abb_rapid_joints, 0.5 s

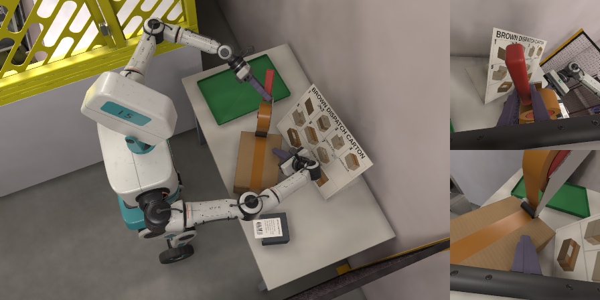R joints 78 12 -94 29 -42 82 -101, 572 -37 121, -24 70 -68, 94 33 1, 0. L joints 90 61 -99 96 135 -28 1, 594 152 266, 48 -75 -45, -31 -63 71, 22. Torso joints 383. Base. Camera 184 -579 1664, 11 37 -92, 95 -31 -1
T_ROB_R: MoveAbsJ [78.1,12.0,-93.7,29.2,-42.3,82.1,-101.5], vmax, fine, tool0;
T_ROB_R: g_MoveTo 0.0;
T_ROB_L: MoveAbsJ [90.4,60.9,-98.7,96.4,134.6,-27.7,0.9], vmax, fine, tool0;
T_ROB_L: g_MoveTo 21.8;
Set_torso [382.9];
Set_base [0.0,0.0,0.0];

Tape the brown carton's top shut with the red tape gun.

T_ROB_R: MoveAbsJ [77.3,10.8,-94.4,27.4,-43.2,82.1,-101.9], vmax, fine, tool0;
T_ROB_R: g_MoveTo 0.2;
T_ROB_L: MoveAbsJ [61.9,54.8,-71.7,70.8,154.2,-47.8,-19.1], vmax, fine, tool0;
T_ROB_L: g_MoveTo 11.9;
Set_base [0.0,0.1,0.0];
